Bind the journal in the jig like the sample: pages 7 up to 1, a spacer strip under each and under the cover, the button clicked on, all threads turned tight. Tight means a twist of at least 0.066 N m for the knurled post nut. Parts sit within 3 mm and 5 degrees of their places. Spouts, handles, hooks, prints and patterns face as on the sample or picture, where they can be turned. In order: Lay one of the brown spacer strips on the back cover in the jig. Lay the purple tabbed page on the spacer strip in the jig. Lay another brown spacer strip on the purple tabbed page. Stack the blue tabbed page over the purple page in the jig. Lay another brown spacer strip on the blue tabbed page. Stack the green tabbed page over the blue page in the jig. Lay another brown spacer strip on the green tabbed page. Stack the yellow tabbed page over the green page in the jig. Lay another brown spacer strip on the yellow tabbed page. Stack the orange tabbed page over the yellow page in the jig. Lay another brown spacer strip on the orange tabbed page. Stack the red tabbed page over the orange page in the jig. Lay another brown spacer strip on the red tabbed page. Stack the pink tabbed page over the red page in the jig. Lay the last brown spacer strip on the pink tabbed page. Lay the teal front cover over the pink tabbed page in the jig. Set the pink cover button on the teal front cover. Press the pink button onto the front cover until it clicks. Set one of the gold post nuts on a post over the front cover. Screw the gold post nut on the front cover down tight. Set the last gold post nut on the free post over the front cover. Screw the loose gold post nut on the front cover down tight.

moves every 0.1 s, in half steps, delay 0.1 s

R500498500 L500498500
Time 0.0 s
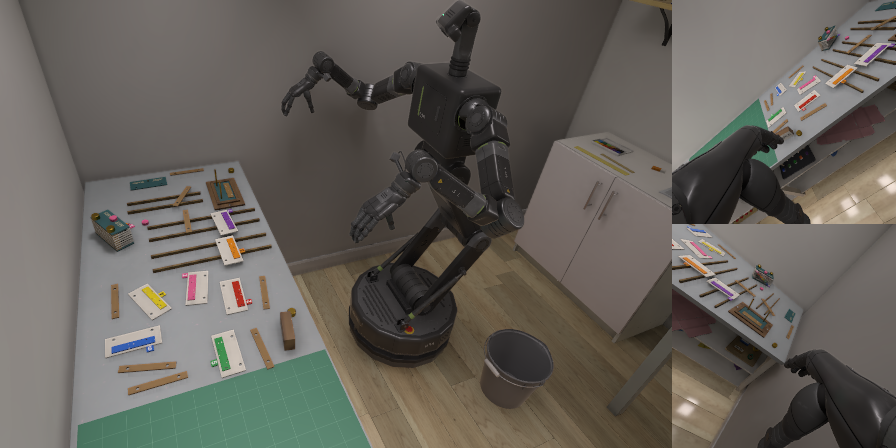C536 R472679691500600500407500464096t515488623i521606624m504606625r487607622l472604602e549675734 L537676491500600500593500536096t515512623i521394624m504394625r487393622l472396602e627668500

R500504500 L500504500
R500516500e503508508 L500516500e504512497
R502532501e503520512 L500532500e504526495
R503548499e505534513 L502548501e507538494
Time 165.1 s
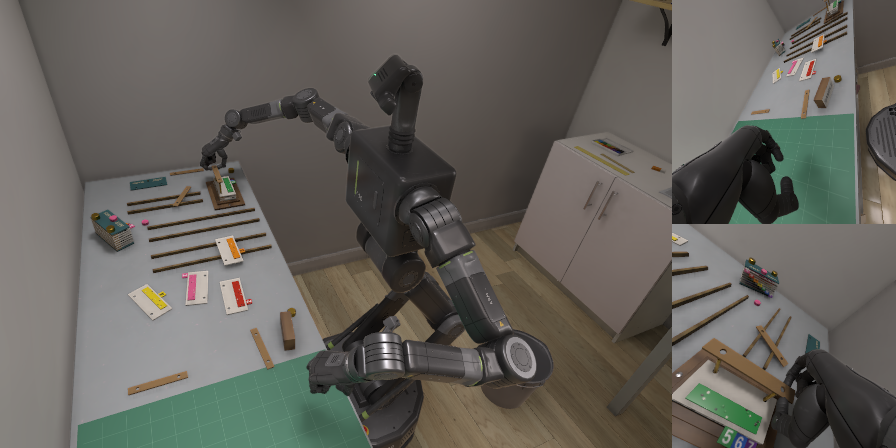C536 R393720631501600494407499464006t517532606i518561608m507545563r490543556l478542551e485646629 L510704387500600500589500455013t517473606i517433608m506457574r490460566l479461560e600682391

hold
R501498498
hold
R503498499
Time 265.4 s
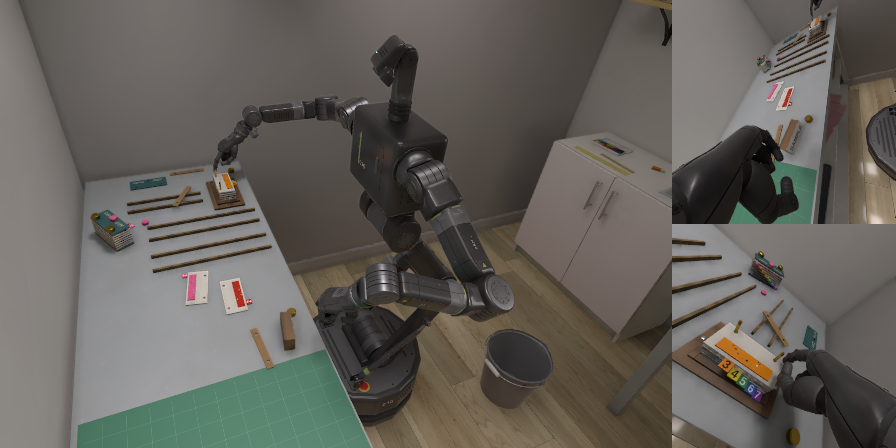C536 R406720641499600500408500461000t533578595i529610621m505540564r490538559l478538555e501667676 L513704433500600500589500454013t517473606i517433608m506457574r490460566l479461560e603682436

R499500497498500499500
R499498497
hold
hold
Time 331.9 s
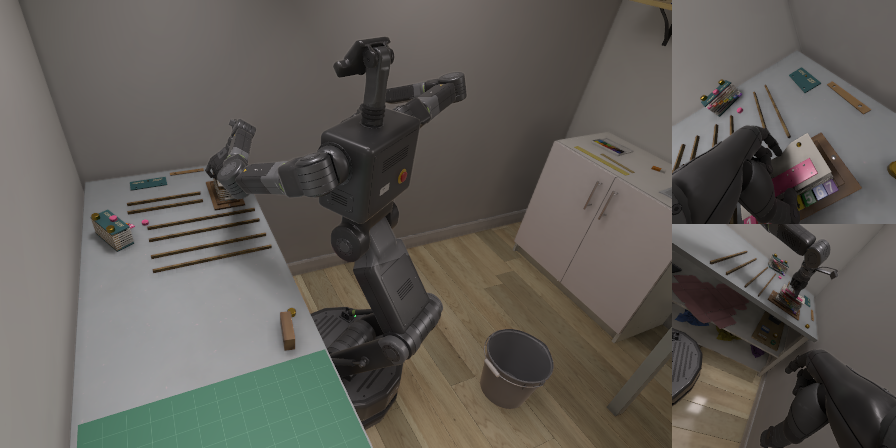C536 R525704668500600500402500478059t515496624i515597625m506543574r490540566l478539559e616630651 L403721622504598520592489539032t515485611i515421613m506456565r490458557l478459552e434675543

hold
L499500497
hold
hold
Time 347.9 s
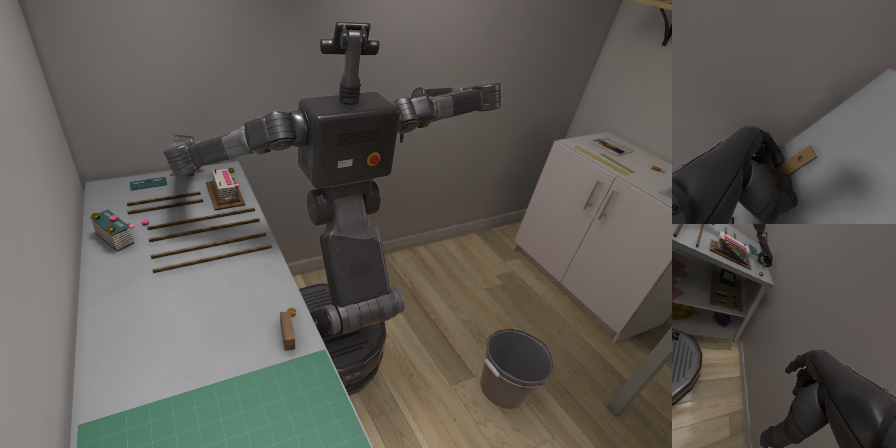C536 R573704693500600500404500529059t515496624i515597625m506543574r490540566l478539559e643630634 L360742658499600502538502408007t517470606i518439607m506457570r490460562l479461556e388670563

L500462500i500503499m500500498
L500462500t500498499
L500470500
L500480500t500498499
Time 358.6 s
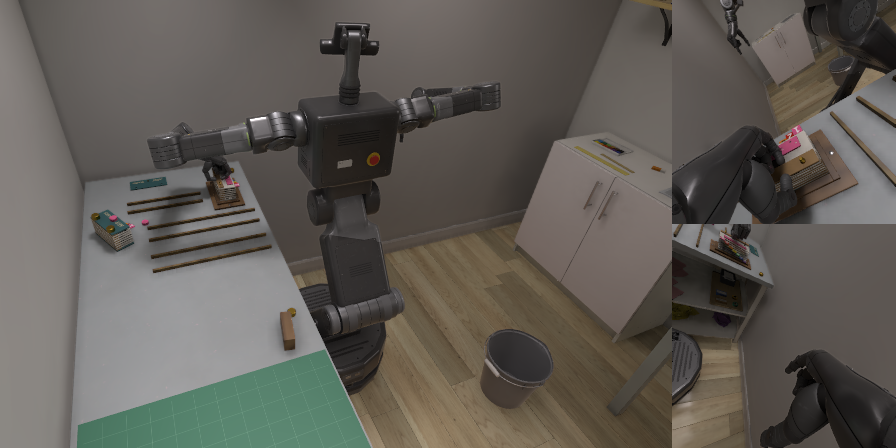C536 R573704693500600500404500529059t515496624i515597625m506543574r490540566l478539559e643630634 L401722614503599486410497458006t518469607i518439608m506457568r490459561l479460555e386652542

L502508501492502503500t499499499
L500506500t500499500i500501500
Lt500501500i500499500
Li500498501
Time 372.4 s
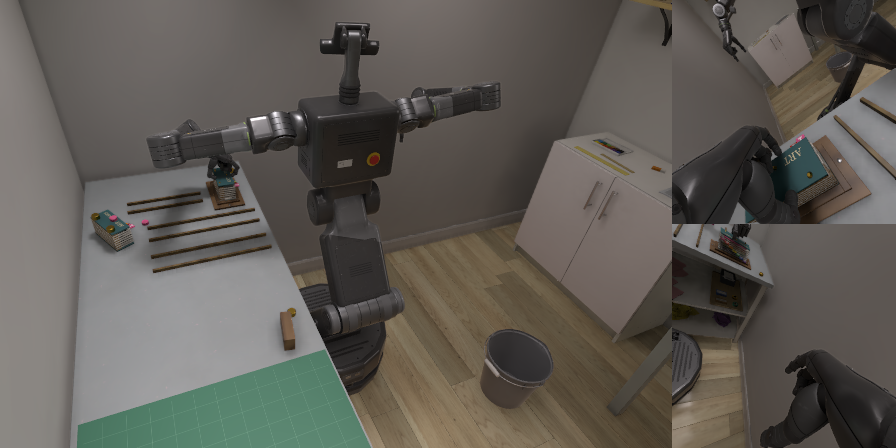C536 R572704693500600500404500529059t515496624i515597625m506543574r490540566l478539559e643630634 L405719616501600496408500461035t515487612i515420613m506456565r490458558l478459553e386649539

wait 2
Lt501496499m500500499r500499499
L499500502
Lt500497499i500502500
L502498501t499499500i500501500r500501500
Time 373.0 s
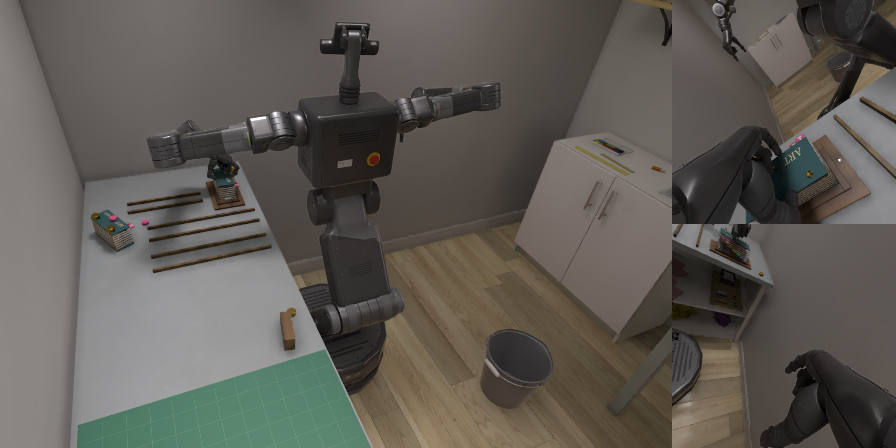C536 R572704693500600500404500529059t515496624i515597625m506543574r490540566l478539559e643630634 L405719616501600496408500461034t516487612i515420613m506456565r490458557l478459552e386649539

L500494500t499501501i500500501m500500501
L499492502t500502502i500499502
Lt500503504i500497504r500500501
Lt500506509i500491511m500501504r500500502l500501502
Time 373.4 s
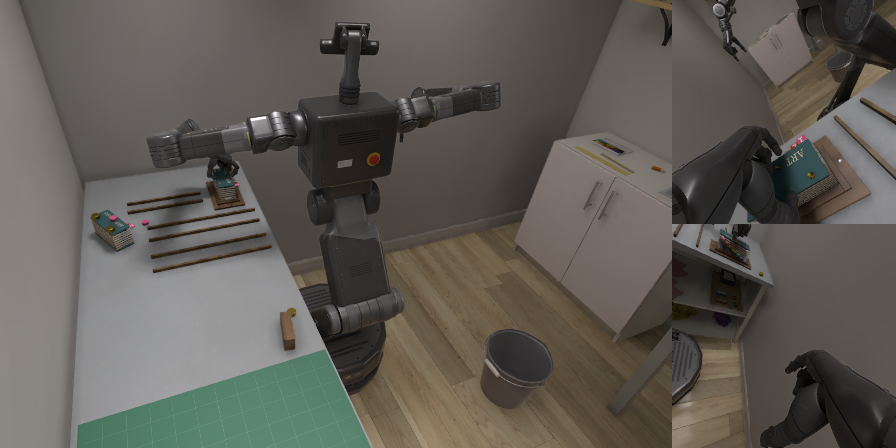C536 R573704693500600500404500529059t515496624i515597625m506543574r490540566l478539559e643630634 L405718616501600496408499461037t515489614i515418616m506456565r490459557l478459552e386649539

L500500500t499508510m500500506r500501506l501503503
Lt500506507i500494506m500500506l501501505
Lt502504503i500497501m500500505r500500503
Lt501502501r500500502l500500503
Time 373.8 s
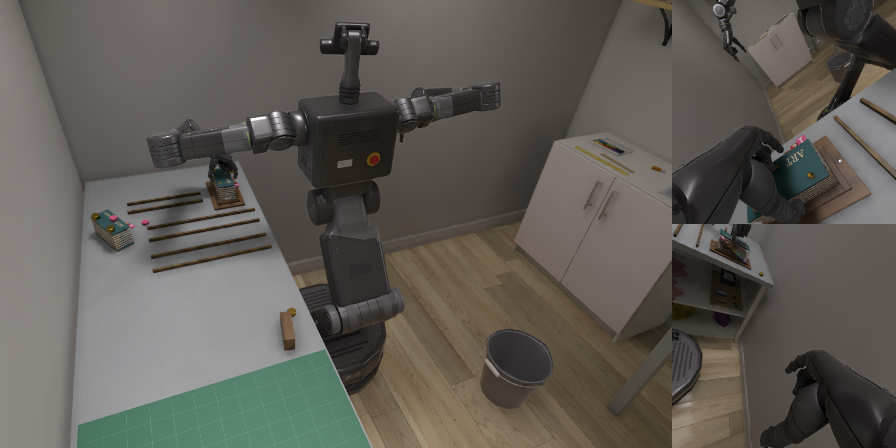C536 R572704693500600500404500529059t515496624i515597625m506543574r490540566l478539559e643630634 L405719616501600496408500461050t515497624i515408625m506456572r490460563l479461557e386649538

Lt501502500r500500502
Rm500500501 Lt499502500l500500502
Rt500498500i502503501m499501512 Lt499501500r500500502
Rt500495500i505506500m498509532
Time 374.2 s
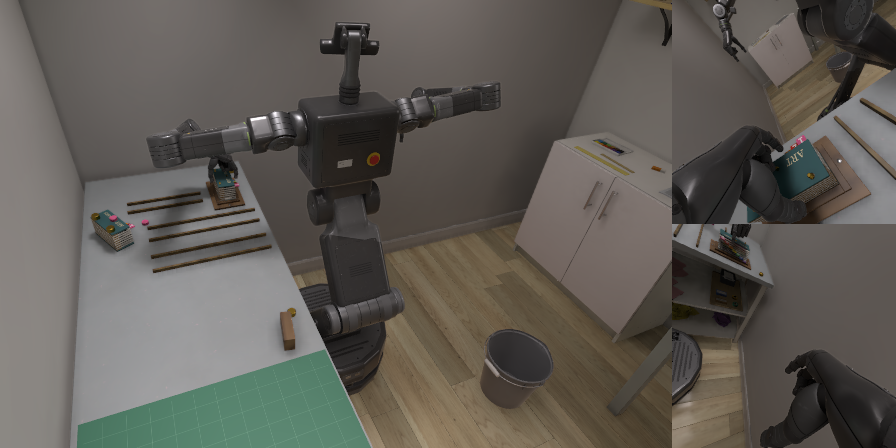C536 R572704693500600500404500529060t515496624i516599625m506543578r490540566l478539559e643630634 L405719616501600496408500461052t515499624i515407625m506456574r490460565l479461559e386649538

Rt500493499i507507499m499538546
Rt500494499i506505499m501559537
Rm502546517
Rm502528502
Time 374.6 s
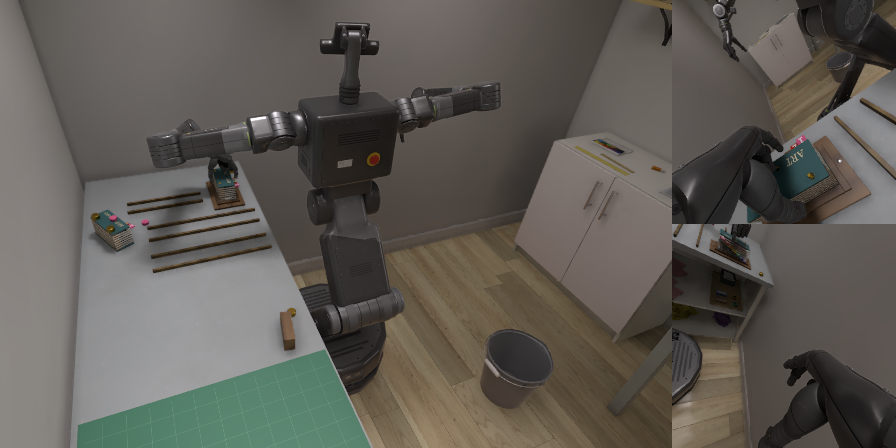C536 R572704693500600500404500529096t515488623i523605624m506595626r490540566l478539559e643630634 L405719616501600496408500461052t515499624i515407625m506456574r491460566l479461560e386649538

Rm500511499
hold
Rm500502500
R496500503500504500500t500510501i500495501m500494500 L499494502
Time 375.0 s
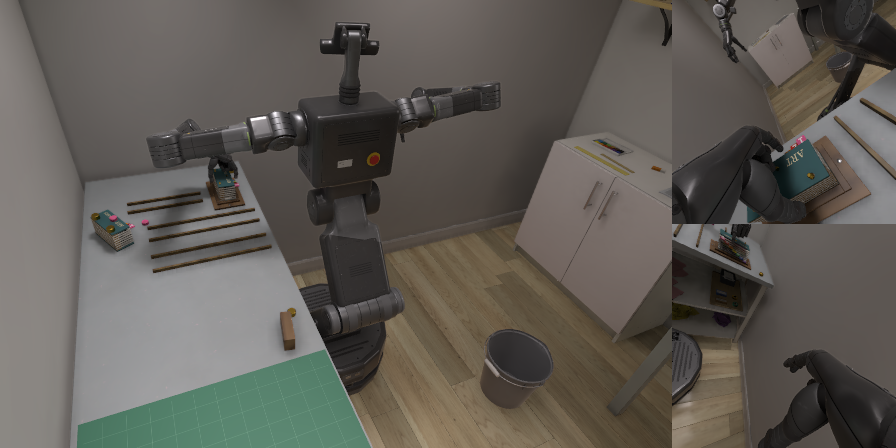C536 R572704693500600500404500529096t515488623i523606624m506606625r490540566l478539559e643630634 L405719616501600496408500461052t515499624i515407625m506456574r491460566l479461560e386649538

R490500502500508500500t500515501i500489501m500488500 L499486502
R477498502500520500500t500515501i500487501m500488500 L499468502
R463498502500532500500t500512500i501488500m500488500 L499446502500498500500
R452500504500542500500t500513500i501489500m500488500 L496440503500492500500
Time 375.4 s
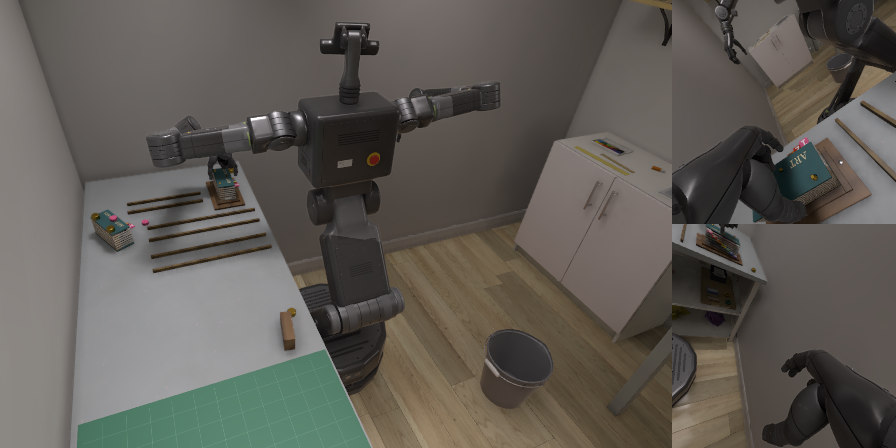C536 R569704694500600500409500541072t515505624i523592626m506592625r490540566l478539559e643630635 L406713616501600496408500461052t515499624i515407625m506456574r491460566l479461560e386647538

R446500506500548500500t500514500i500489500m500488500 L495450502500486500500
R445500505500550500500t500513500i500488500m500488500 L492462503501480498500
R439498507500556500500t500510500i500488500m500488500 L487474505502470501500
R432498508500564500500t500508500i500488500m500488500 L483486507502458501500
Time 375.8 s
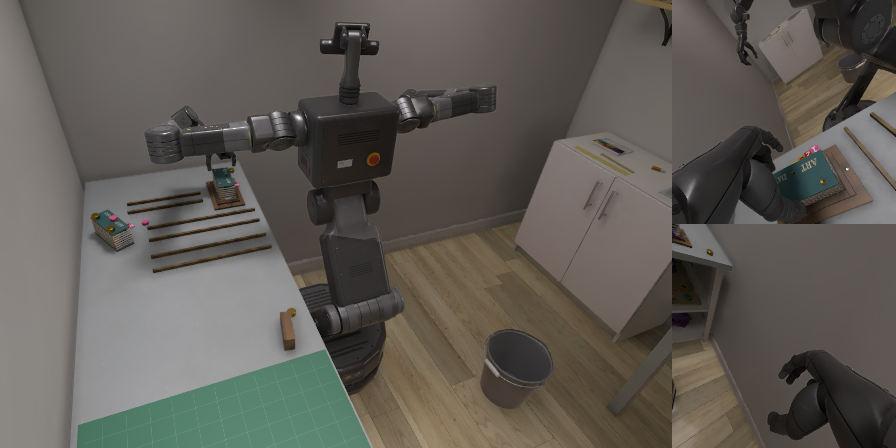C536 R557704694500600499428501569042t515520624i524577626m506577625r490540566l478539559e641637641 L404704616501600497415500448052t515499624i515407625m506456574r491460566l479461560e388641534

R429498510500568500500t501501500i500498500m500498500 L482496509504448502500
R428498512503570499500t500498500i500499500m500499500 L478500509504442502500e515464467
R426500511501570498500t500499500i500499500m500499500 L480500508503446504500e515472467
R427498509500570500500t500504499i500495499m500496499r500500499 L483498507504454502500
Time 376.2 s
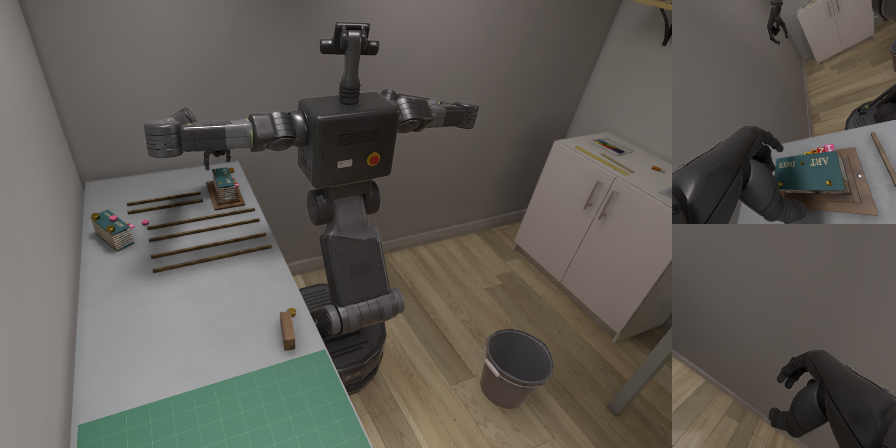C536 R543704696500600500468500595036t515521624i524572626m506572625r490540566l478539559e628663656 L400704618501600499440500420052t515499624i515407625m506456574r491460566l479461560e390635528

R432498508500564500500t500503500i500497500m500497500r500500501 L488498507502466501500
R442500506501554498500t500503500i500498500m500498500r499500500 L491500505500478500500
R456500504499538497500t500499500i500501500m501500500r500500501e409540543 L496500503499488502500
R472500502499526497500t500500501i499500500e440520529
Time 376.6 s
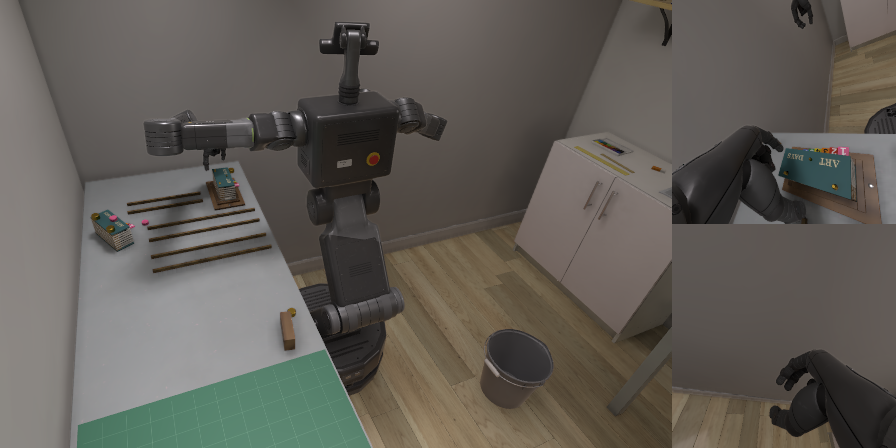C536 R530704697499600500506500600029t515525624i524569625m506569625r490540566l478539559e605678669 L398704619500600500455500411052t515499624i515407625m506456574r491460566l479461560e392632526

R490500502t500501500i500499500m500499500
R497502501500504500500t500501500i500499500m500499500
R502500501
hold
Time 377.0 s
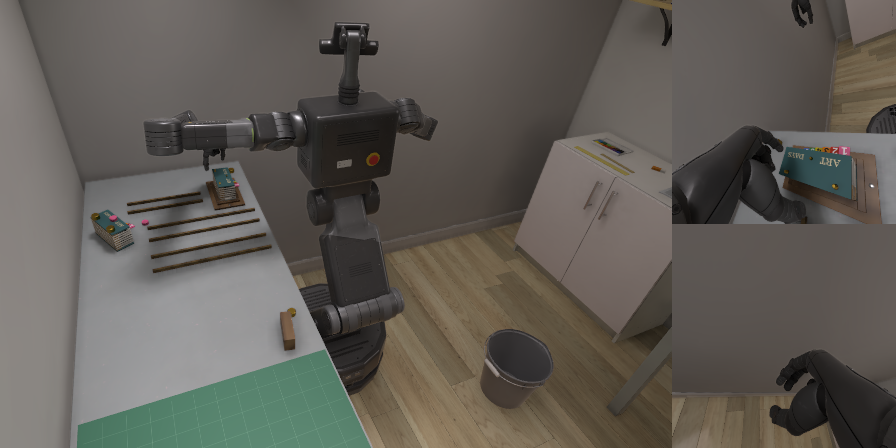C536 R529704697500600500511500599028t515525624i524568625m507568625r490540566l478539559e602679670 L398704619500600500455500411052t515499624i515407625m506456574r491460566l479461560e392632525

hold
hold
hold
R504502502
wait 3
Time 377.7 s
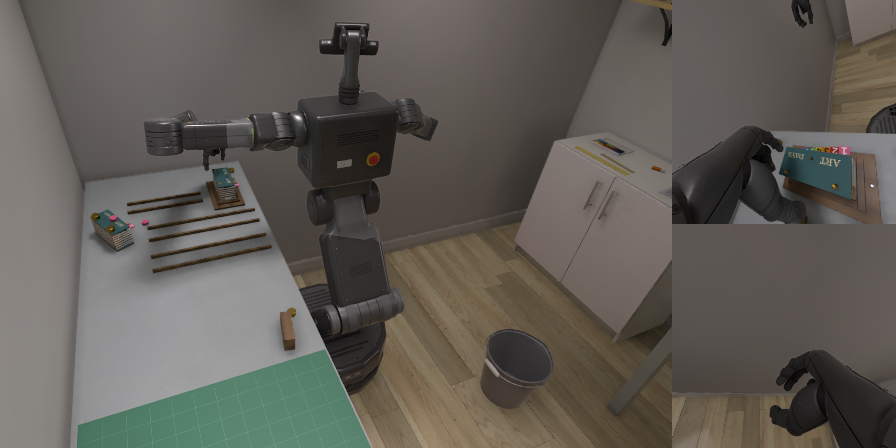C536 R529704697500600500511500599028t515525624i524568625m507568625r490540566l478539559e602679670 L398704619500600500455500411052t515499624i515407625m506456574r491460566l479461560e392632525

B500500501
B499501508
B497501519
R502498501 B494502532
R503498499 B492503543
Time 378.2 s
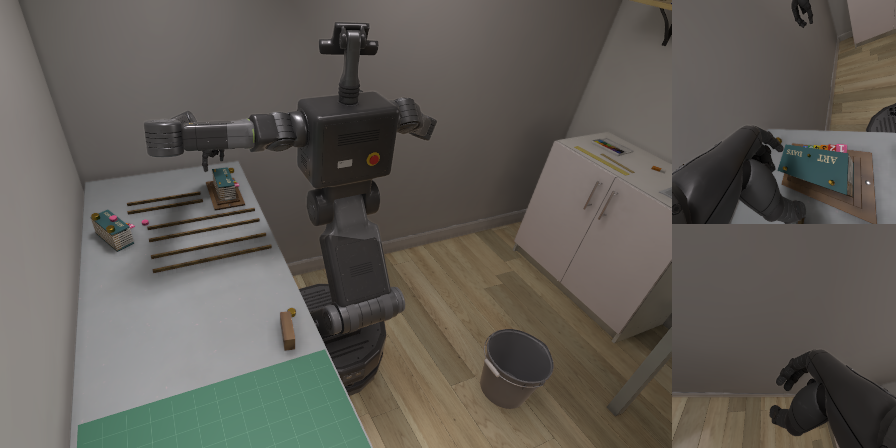C536 R525704697500600500508500600028t515525624i524568625m507568625r490540566l478539559e598679673 L396704614500600500458500409052t515499624i515407625m506456574r491460566l479461560e395632518

B490504553
B489504562
B488504569
B487505576
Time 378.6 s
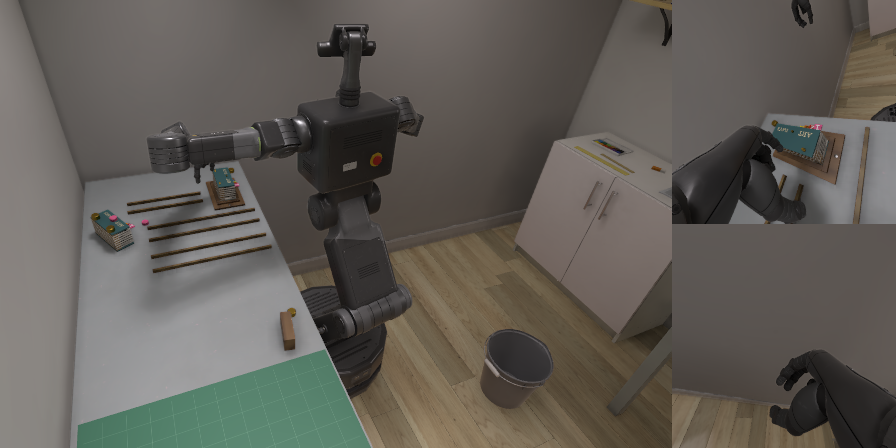C536 R507704692500600500491500600028t515525624i524568625m507568625r490540566l478539559e581679681 L393704589500600500474500404052t515499624i515407625m506456574r491460566l479461560e408632493

B486505579
B486505581
B486505580
B486505578
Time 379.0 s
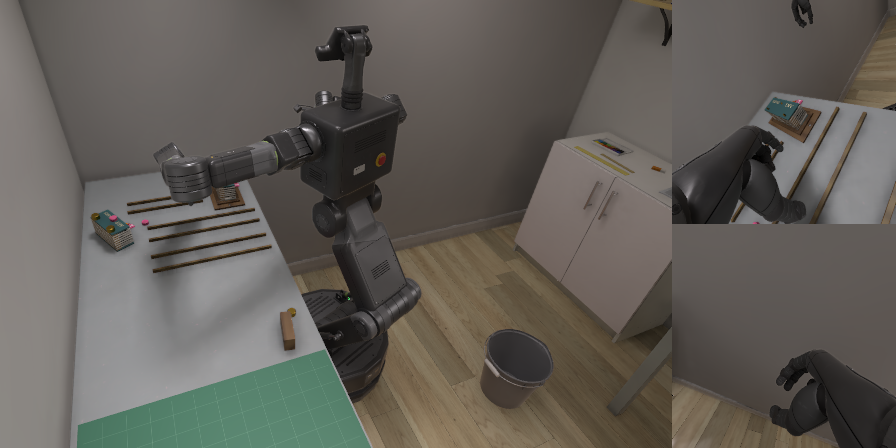C536 R482704681500600500469500595028t515525624i524568625m507568625r490540566l478539559e557679687 L395704555500600500497500400052t515499624i515407625m506456574r491460566l479461560e432632464

B486505575
B488504568
B489504562
B491504553
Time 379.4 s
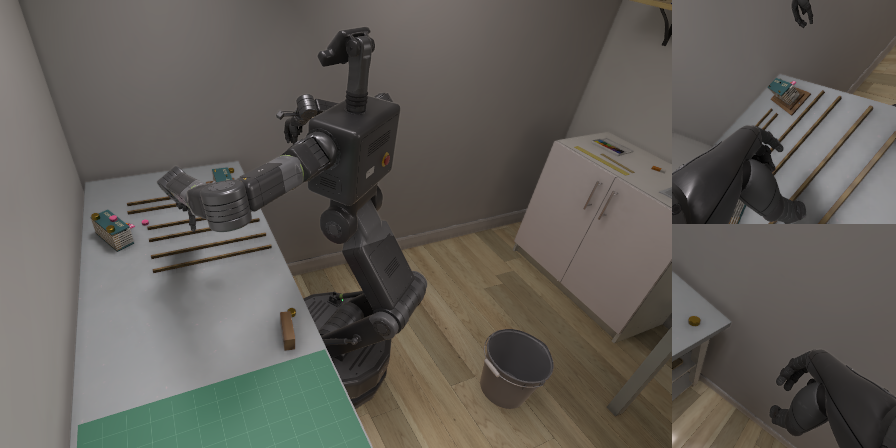C536 R463704665500600500449500586028t515525624i524568625m507568625r490540566l478539559e535679687 L404704524500600500518500402052t515499624i515407625m506456574r491460566l479461560e458632444

L498498504500500500500 B493503543
L499498502 B495502531
B497501519
B498501509
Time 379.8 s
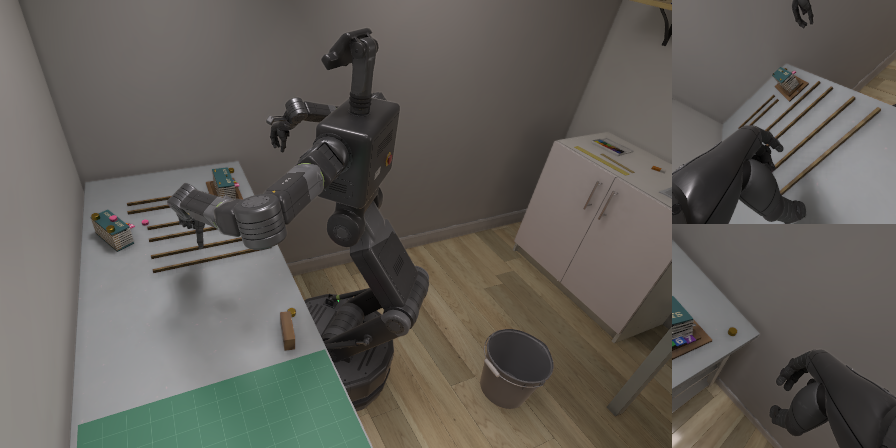C536 R453704655500600500440500580028t515525624i524568625m507568625r490540566l478539559e524679686 L412704508500600500529500404052t515499624i515407625m506456574r491460566l479461560e472632436

B499501508
B499503516
B498505529
B497507541
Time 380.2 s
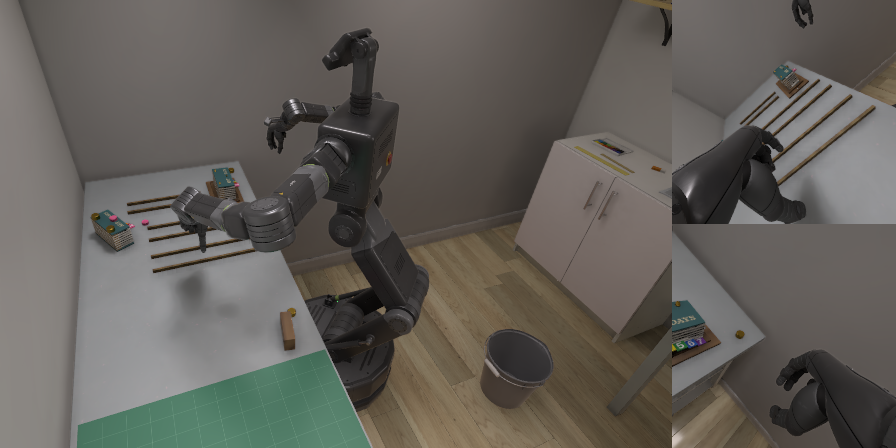C536 R450704652500600500437500577028t515525624i524568625m507568625r490540566l478539559e519679684 L414704503500600500533500405052t515499624i515407625m506456574r491460566l479461560e478632432

B496509551
B496510560
B495511568
B494512574
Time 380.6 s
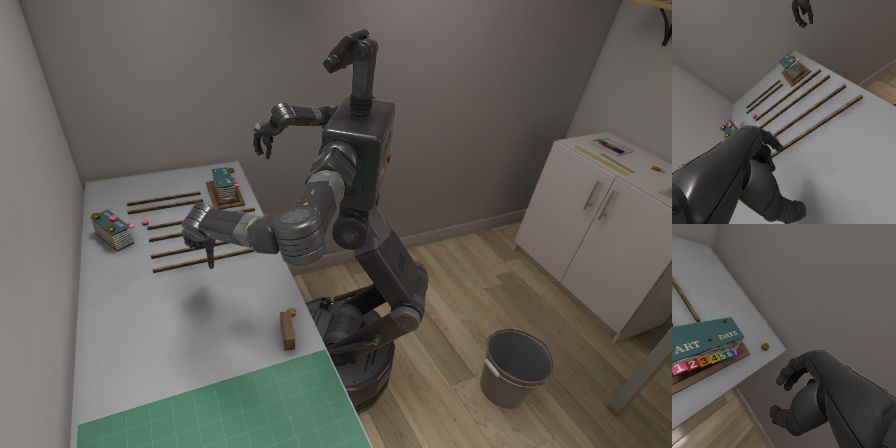C536 R437704635500600500426500567028t515525624i524568625m507568625r490540566l478539559e499679677 L425704483500600500547500412052t515499624i515407625m506456574r491460566l479461560e501632422

B494513579
B494513580
B494514582
B493514582
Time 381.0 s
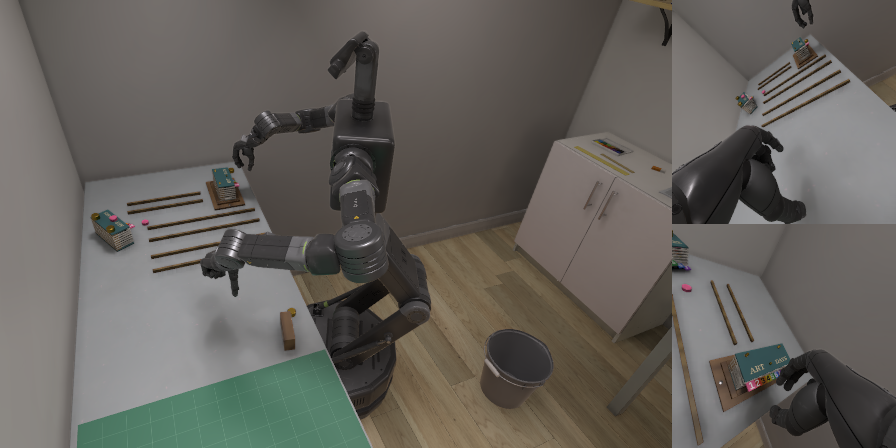C536 R423704607500600500412500548028t515525624i524568625m507568625r490540566l478539559e473679662 L446704456500600500566500425052t515499624i515407625m506456574r491460566l479461560e535632414

B494513577
B494512573
B495511566
B495510559
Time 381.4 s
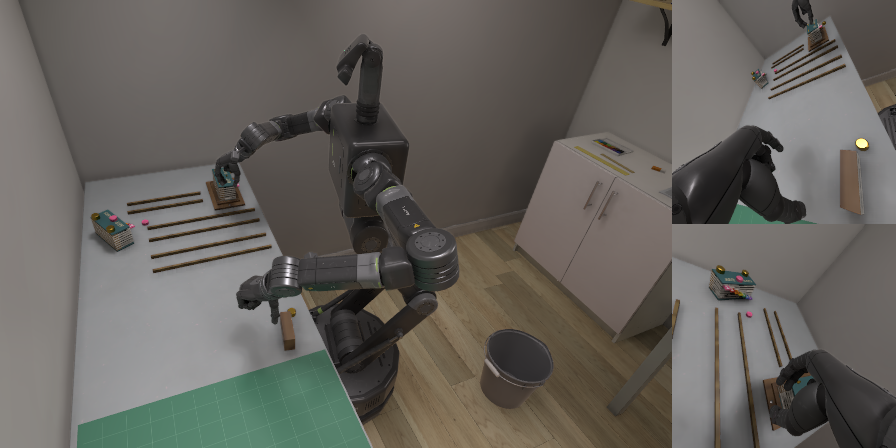C536 R417704578500600500404500527028t515525624i524568625m507568625r490540566l478539559e454679643 L472704435500600500581500441052t515499624i515407625m506456574r491460566l479461560e567632414

B496508550
B497506539
B499505529
B499503517
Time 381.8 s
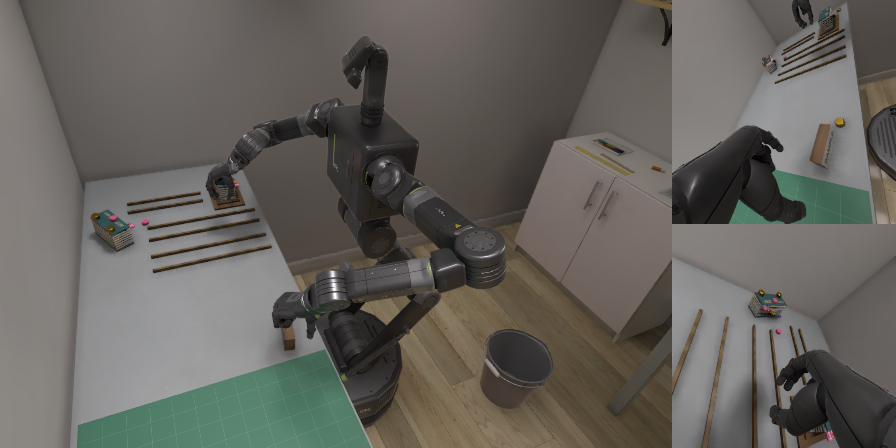C536 R416704560500600500401500514028t515525624i524568625m507568625r490540566l478539559e444679631 L490704426500600500588500453052t515499624i515407625m506456574r491460566l479461560e585632417

hold
hold
hold
hold
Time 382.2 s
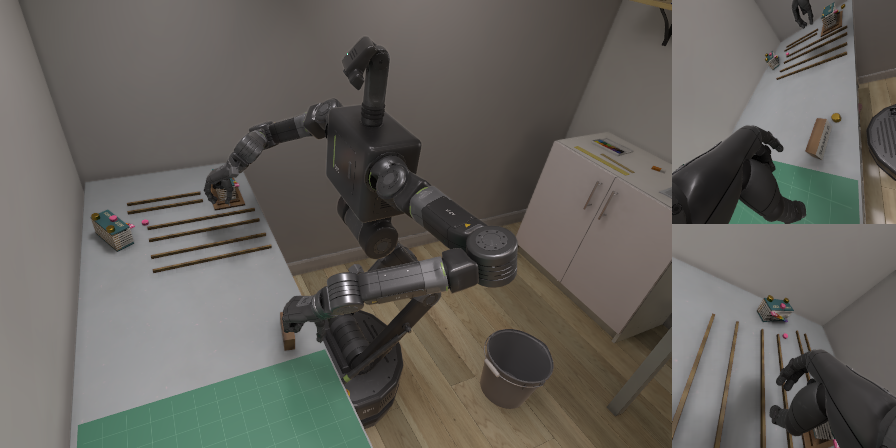C536 R416704557500600500401500512028t515525624i524568625m507568625r490540566l478539559e444679630 L493704425500600500589500454052t515499624i515407625m506456574r491460566l479461560e586632418

hold
R488500501
R474500503
R450498507
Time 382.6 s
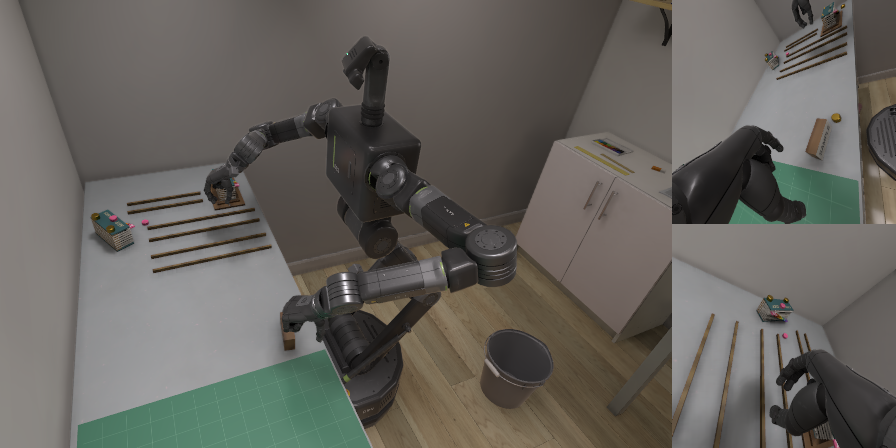C536 R414704557500600500401500512028t515525624i524568625m507568625r490540566l478539559e444679630 L493704425500600500589500454052t515499624i515407625m506456574r491460566l479461560e586632418

R429498510
R401500513
R384500516
R373504515
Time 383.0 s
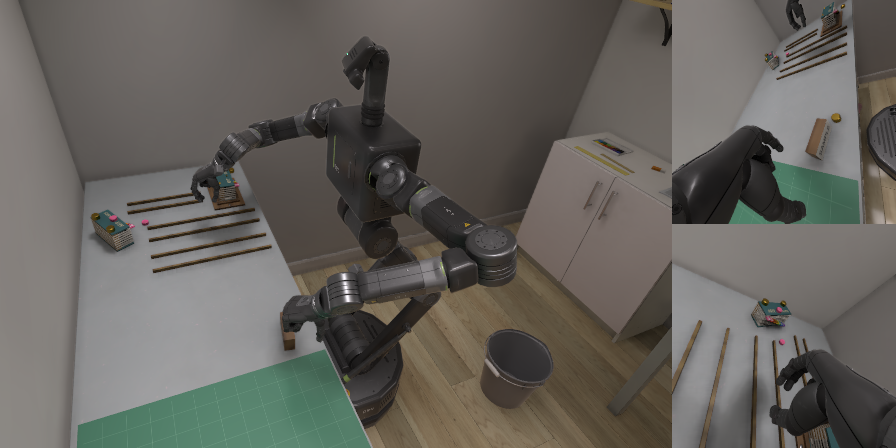C536 R399704559500600500401500512028t515525624i524568625m507568625r490540566l478539559e442676630 L493704425500600500589500454052t515499624i515407625m506456574r491460566l479461560e586632418

R371510514
R371528514e481490471
R369542515
R371562516
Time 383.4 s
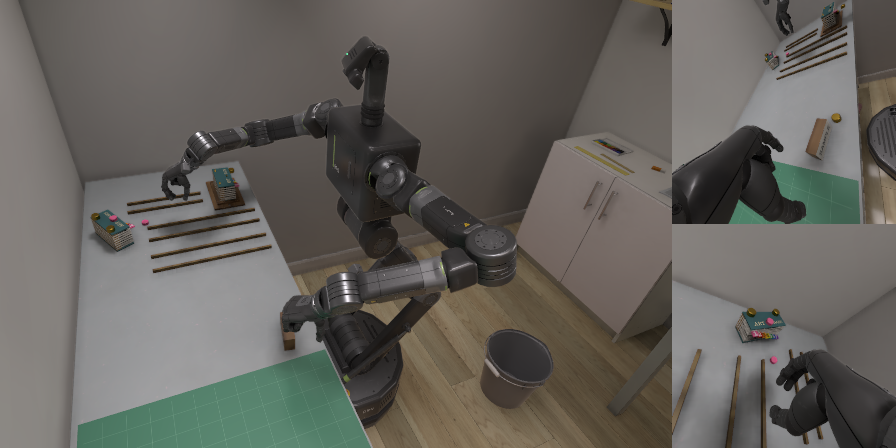C536 R373708562501600500401501512028t515525624i524568625m507568625r490540566l478539559e438674624 L493704425500600500589500454052t515499624i515407625m506456574r491460566l479461560e586632418

R380572514
R397570511
R419560508
R446544507
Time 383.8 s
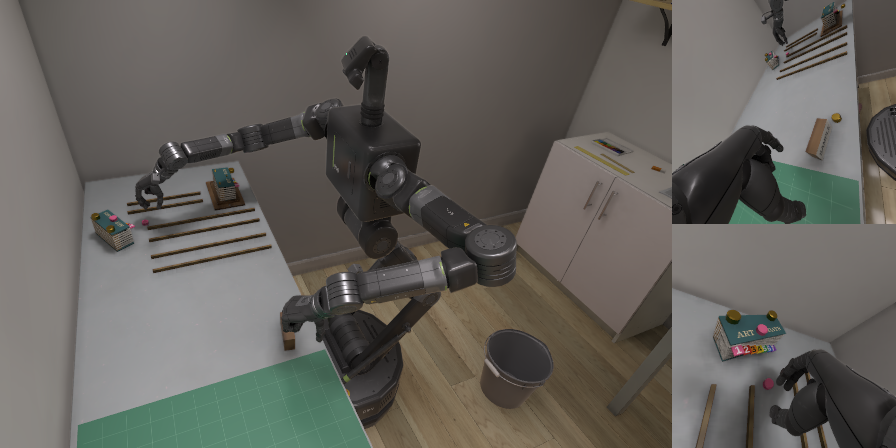C536 R350721565501600500401501512028t515525624i524568625m507568625r490540566l478539559e434675611 L493704425500600500589500454052t515499624i515407625m506456574r491460566l479461560e586632418

R469532505
R486520502
R497514501
R502508501
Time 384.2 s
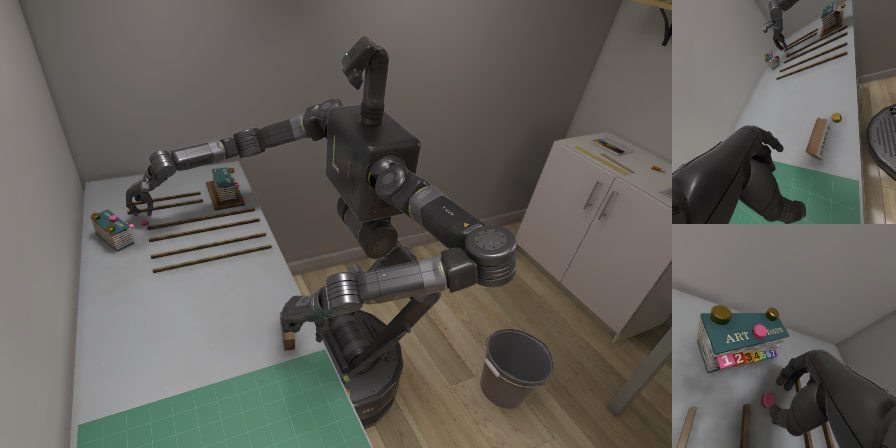C536 R344728566500600500401500512028t515525624i524568625m507568625r490540566l478539559e434676607 L493704425500600500589500454052t515499624i515407625m506456574r491460566l479461560e586632418

R502504501
hold
hold
R500498500
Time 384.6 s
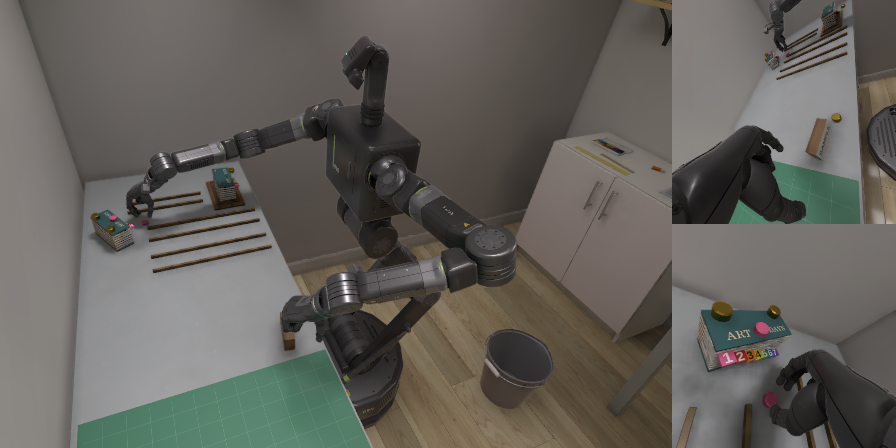C536 R344729565500600500401500512028t515525624i524568625m507568625r490540566l478539559e434676607 L493704425500600500589500454052t515499624i515407625m506456574r491460566l479461560e586632418

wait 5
R504498502
R504496502
hold
hold
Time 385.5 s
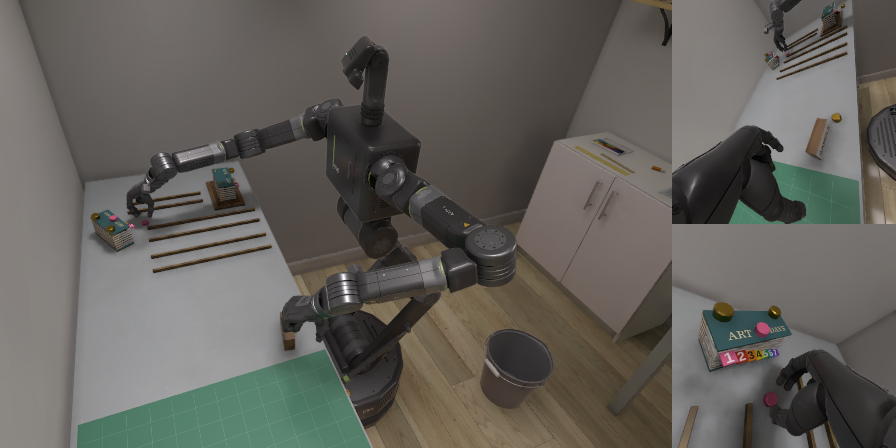C536 R344728565500600500401500512028t515525624i524568625m507568625r490540566l478539559e434676607 L493704425500600500589500454052t515499624i515407625m506456574r491460566l479461560e586632418

hold
R499504502t500497500i500503500m500503500
R498510504
R501520503498500499500
R501526503i500501500
